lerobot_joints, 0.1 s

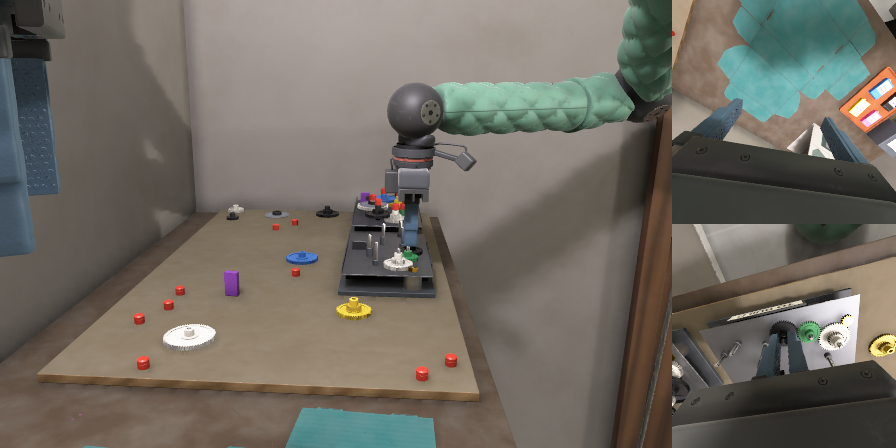R joints -53 36 33 136 46 -90 32, 253 -546 875, 0 0 -100, 42 91 0, 12. L joints 79 27 -85 102 80 -92 74, 739 -13 1094, 0 0 -100, 0 100 0, 110. Torso joints 835. Base. Camera 693 297 1153, -33 -91 -26, -94 34 0
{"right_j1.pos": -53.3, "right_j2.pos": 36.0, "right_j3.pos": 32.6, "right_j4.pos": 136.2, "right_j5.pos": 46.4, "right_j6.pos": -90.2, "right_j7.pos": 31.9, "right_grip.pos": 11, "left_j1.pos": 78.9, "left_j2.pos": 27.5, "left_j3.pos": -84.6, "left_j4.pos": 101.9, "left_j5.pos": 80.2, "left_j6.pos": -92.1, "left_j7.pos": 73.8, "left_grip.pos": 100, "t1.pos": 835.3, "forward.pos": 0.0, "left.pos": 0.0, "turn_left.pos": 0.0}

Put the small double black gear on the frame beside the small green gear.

{"right_j1.pos": -53.2, "right_j2.pos": 36.1, "right_j3.pos": 32.5, "right_j4.pos": 136.1, "right_j5.pos": 46.5, "right_j6.pos": -90.3, "right_j7.pos": 31.9, "right_grip.pos": 20, "left_j1.pos": 78.9, "left_j2.pos": 27.5, "left_j3.pos": -84.6, "left_j4.pos": 101.9, "left_j5.pos": 80.3, "left_j6.pos": -92.1, "left_j7.pos": 73.8, "left_grip.pos": 100, "t1.pos": 835.3, "forward.pos": -0.1, "left.pos": -0.1, "turn_left.pos": 0.0}
